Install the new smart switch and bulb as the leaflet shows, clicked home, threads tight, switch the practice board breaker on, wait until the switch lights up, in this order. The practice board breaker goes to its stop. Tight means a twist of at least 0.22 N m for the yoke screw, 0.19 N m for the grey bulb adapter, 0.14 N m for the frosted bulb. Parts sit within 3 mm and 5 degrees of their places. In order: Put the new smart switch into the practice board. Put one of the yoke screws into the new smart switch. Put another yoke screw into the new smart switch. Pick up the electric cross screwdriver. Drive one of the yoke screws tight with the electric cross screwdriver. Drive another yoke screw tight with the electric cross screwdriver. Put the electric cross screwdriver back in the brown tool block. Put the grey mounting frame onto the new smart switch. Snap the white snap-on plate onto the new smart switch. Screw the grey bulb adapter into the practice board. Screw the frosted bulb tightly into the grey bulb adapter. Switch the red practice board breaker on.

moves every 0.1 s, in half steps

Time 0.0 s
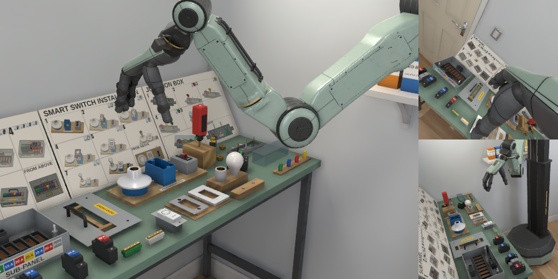C521 R459586513500600500417500556115t519487648i527625649m505626650r484626645e545591510

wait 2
Ri501500500m501500500r500488501
Ri502500500m502500500r500451492
Ri503500500m502500500r502430465
Rm502500500r503439437
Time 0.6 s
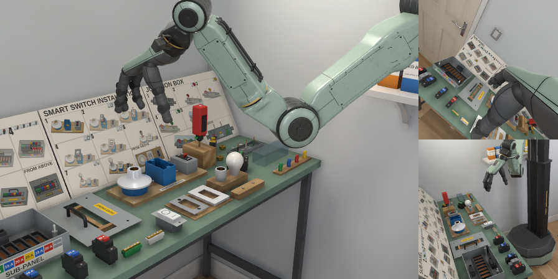C521 R459586512500600500417500556115t519487648i529625649m507626650r483578637e545591510

Rr504471444
hold
Rr500500491
hold
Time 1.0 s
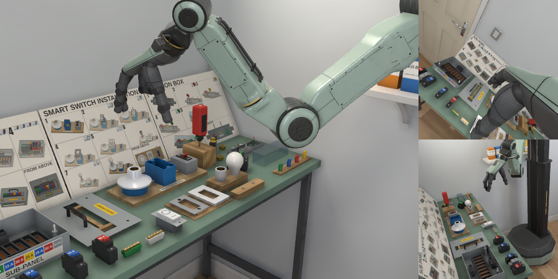C521 R459586512500600500417500556115t519487647i530625649m508626650r487549581e545591510

B500500502
B502500506
B504500511
B505500517
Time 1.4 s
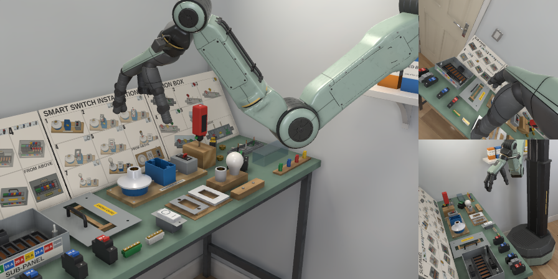C521 R458586510500600500416500555115t519487647i530625649m508626650r487549580e544591509

B506500523
R501500498 B508500529
B510500534
R499500497 B511500539
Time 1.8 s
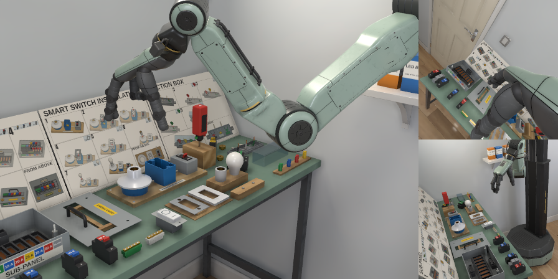C521 R456586496500600500412500547115t519487647i530625649m508626650r487549580e542591503

B513501543
B514501548
B515501551
B516501554
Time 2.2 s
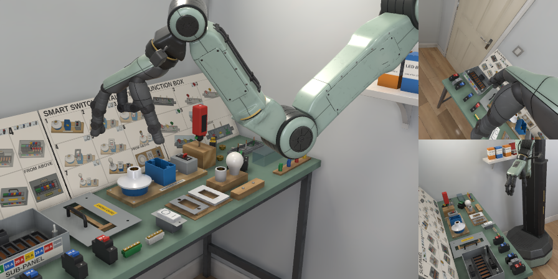C521 R455586473500600500406500534115t519487647i530625649m508626650r487549580e539591492

B517501558
B518501562
R501500498 B519501564
B519501566
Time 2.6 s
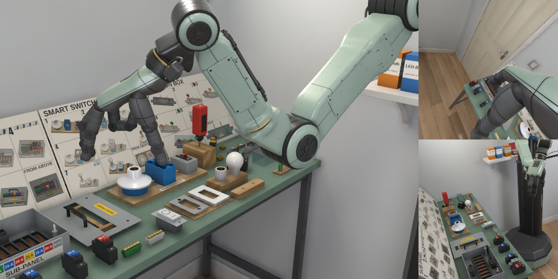C521 R458586448500600500402500519115t519487647i530625649m508626650r487549580e538591478

B519501567
B520501568
B520501569
B520502570
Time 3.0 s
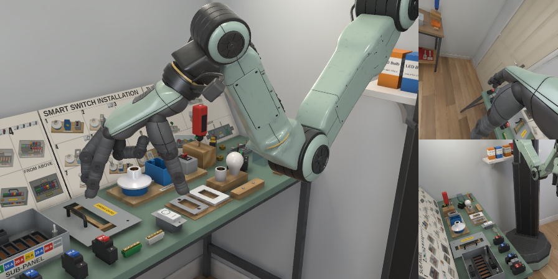C521 R470586412500600500400500495115t519487647i530625649m508626650r487549580e540591462

B520502569
B520501566
B519501565
B519501565
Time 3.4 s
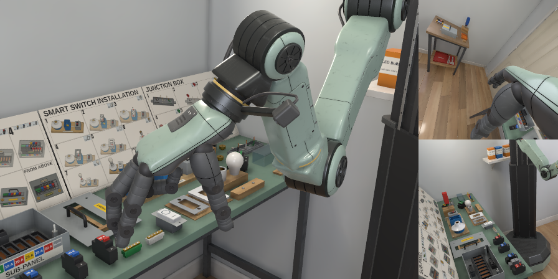C521 R487586384500600500403500475115t519487647i530625649m508626650r487549580e545591447

B519501563
B518501560
B516501557
B515501553
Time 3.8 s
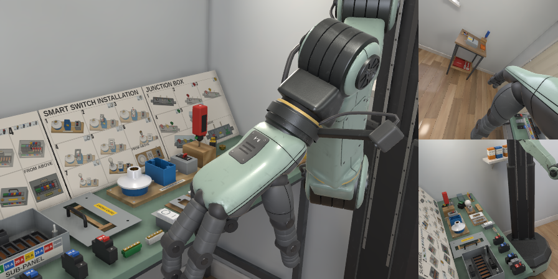C521 R506586361500600500410500457115t519487647i530625649m508626650r487549580e552591435

B514501549
B513501545
R497500501 B512501541
B511501536
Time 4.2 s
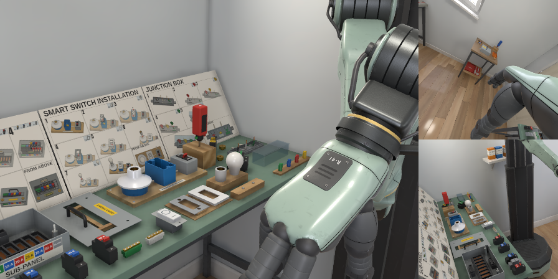C521 R524586347500600500417500445115t519487647i530625649m508626650r487549580e559591426

B509501530
B507501525
B506501520
R499498502 B504501514
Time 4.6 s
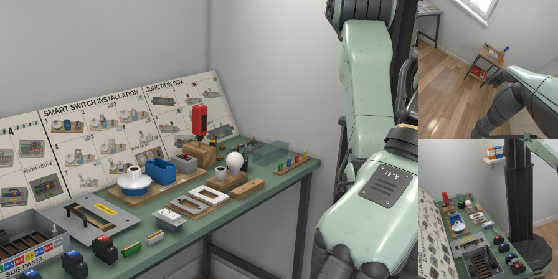C521 R535586341500600500421500438115t519487647i530625649m508626650r487549580e563591422

R497500503 B502501508
hold
B500501497
B500501489
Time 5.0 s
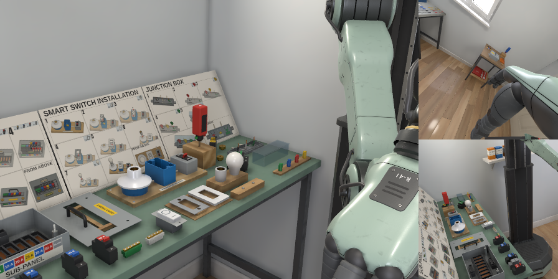C521 R536586340500600500422500437115t519487647i530625649m508626650r487549580e563591422

B501501480
R498500499 B501501472
R496500500 B501501465
B501501459
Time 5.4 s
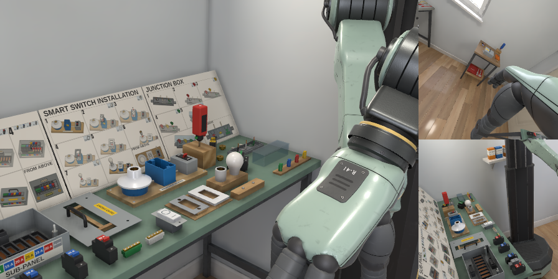C521 R522586344500600500417500444115t519487647i530625649m508626650r487549580e556591424

B502501453
B502501447
R497500501 B502501443
B502501439
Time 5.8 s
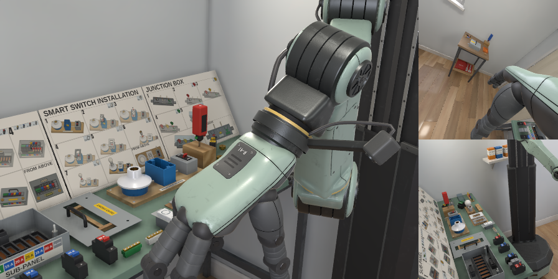C521 R496586357500600500410500457115t519487647i530625649m508626650r487549580e542591429

B502501436
B502501434
B502501434
B502501434
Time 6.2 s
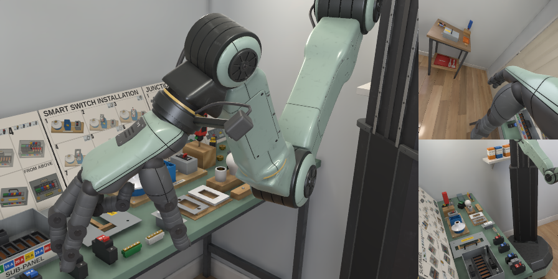C521 R467586378500600500403500476115t519487647i530625649m508626650r487549580e526591440

B503501434
B503501436
B503501438
B502501441
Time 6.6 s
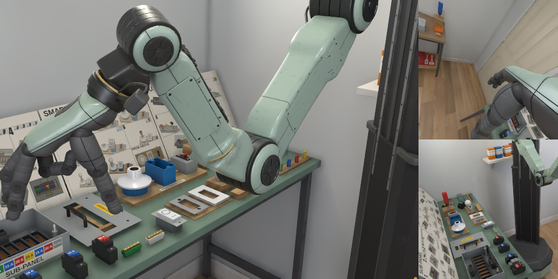C521 R442586403500600500400500495115t519487647i530625649m508626650r487549580e513591453

B502501446
B502501452
B502501458
R501500498 B502501463
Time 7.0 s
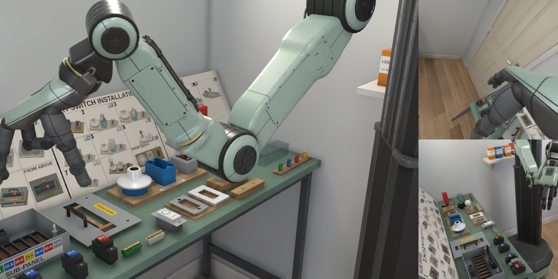C521 R427586426500600500401500511115t519487647i530625649m508626650r487549580e504591464

B502501471
R501500498 B502501478
B501501486
R502500496 B501501493
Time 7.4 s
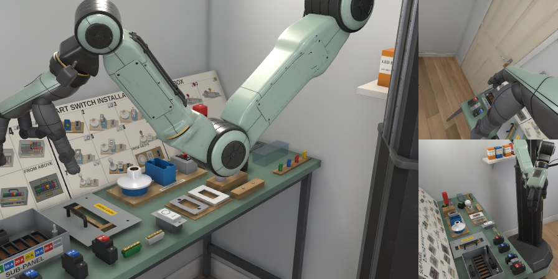C521 R421586438500600500402500518115t519487647i530625649m508626650r487549580e501591470

hold
hold
hold
R515520535500504500500t500503501i500495501m500497500 B500500500
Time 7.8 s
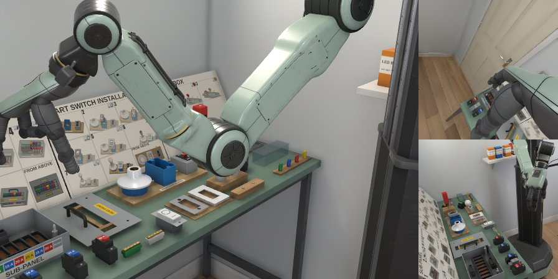C521 R421586438500600500402500518115t519487647i530625649m508626650r487549580e501591470

R532542573500510500500t500506501i500491501m500494500
R541556596500514500500t500509501i500489500m500491500
R542558603500514500500t500510500i500489500m500490500
R544562604500514500500t500510500i500490500m500489500
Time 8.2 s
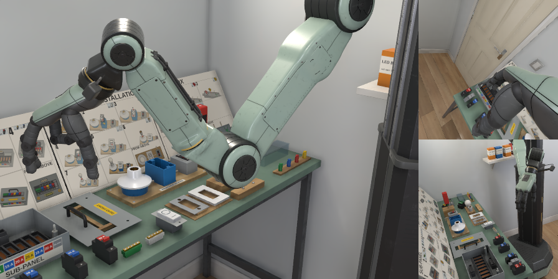C521 R429597456499600499404499527099t520496649i530612650m508617650r487549580e510604482

R544564604503514499500t500511500i500495500m500489500
R544564604503514499500t500505500i500496500m500495500
R544562604503516499500t500505500i500497500m500495500
R544562604501516498500t500508500i500496500m500497500r500500498
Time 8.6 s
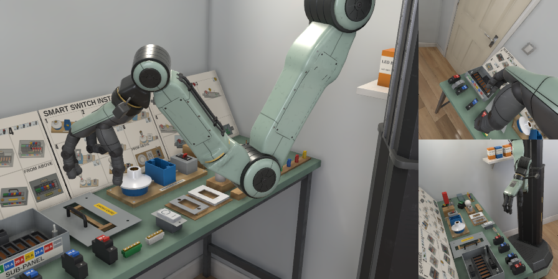C521 R439611479499600500407499537082t520505649i530606650m508607650r487549580e524616496

R544562604501514498500t500501500i500499500m500499500r500500499
R544562604502514501500t500504500i500498500m500498500
R544562604502514501500t500498500i501501500m500499500r500500501
R545562602503514499500m500499500
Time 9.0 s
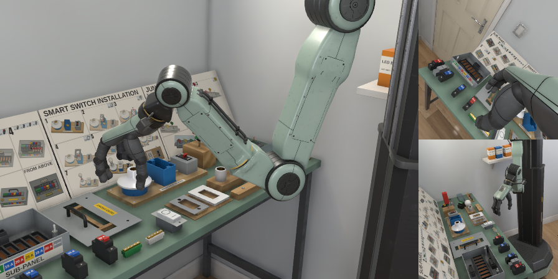C521 R447623499499600500411499545076t520509649i530604650m508605650r487549579e541624508

R545560602503514499500
R545560602502516501500
R543562602502516501500
R543562602502514501500
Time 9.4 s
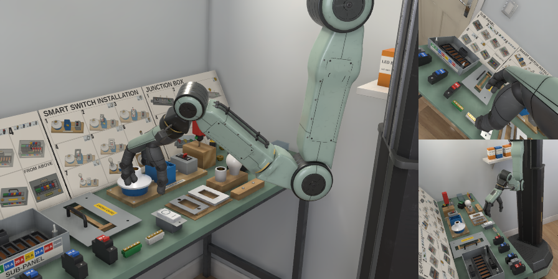C521 R459638525499600500417499556077t520508649i531605650m508604650r487549580e560627514

R542560599502514501500
R537552586502512501500
R528540567504510502500
R515522537
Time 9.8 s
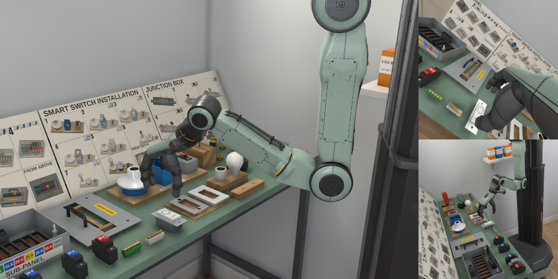C521 R467649543499600500422499563077t520508649i531605650m508604650r487549580e572627513

hold
hold
hold
R500500500
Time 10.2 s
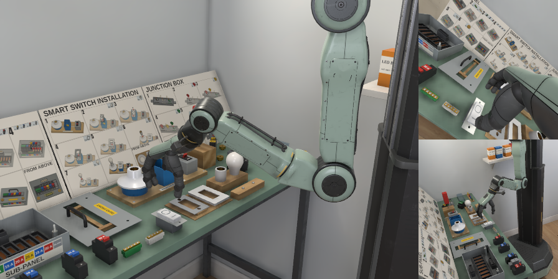C521 R467650545498600501423498564077t520508649i531605650m508604650r487549580e573626512

hold
R503514503
R508542508500502500500
R511562509498504499500
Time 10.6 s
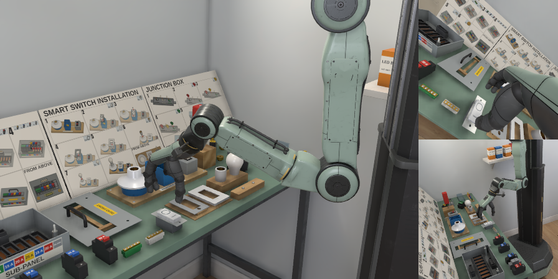C521 R469656546499600501423498564077t520508649i531605650m508604650r487549580e575626512

R513568510
R509562508500502500500
R505552504
R502538501
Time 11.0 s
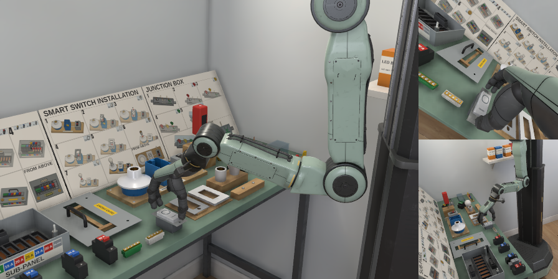C521 R470669547499600500424499565077t520508649i531605650m508604650r487549580e579626511

R500526500
R500516500
hold
hold
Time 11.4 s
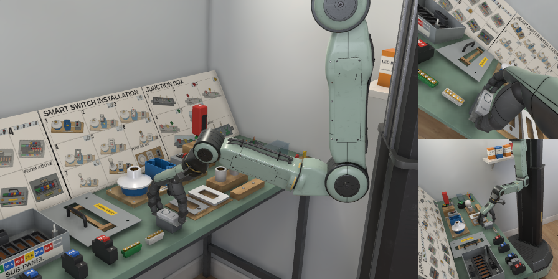C521 R470671547498600501424498565078t520508649i531605650m508604649r487549580e580626510

Rm500501501
hold
Rt500503500i500497500m500497501
R503500499t500507500i500493500m500493500
R502498501t500510500i500490500m500490500
R500498500t500499500i500489500m500488500
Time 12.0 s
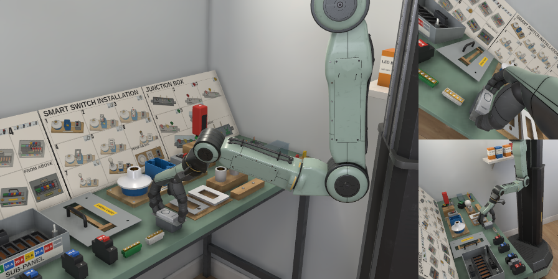C521 R470671547499600501424499565070t520510649i531598650m508599650r487549580e580626510

Rt500505500i499499500m500499500r500500499
Rt501517499i499496500m500497499r500500497
Rt502530497i499495499m500495498r500500496
Rt502528497i499490499m500490498
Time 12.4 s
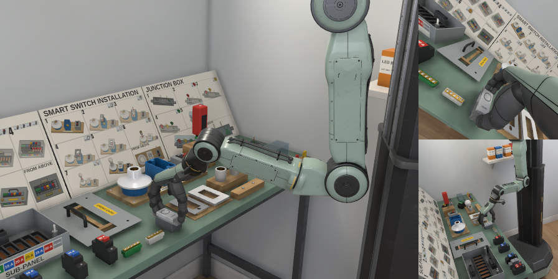C521 R470671547499600501424499565069t519511649i531599650m508599650r487549577e580626510

Rt502528496i499486498m500486497r500500497
Ri499485498m500485497r500500497
Rr500500497
Rr500500497
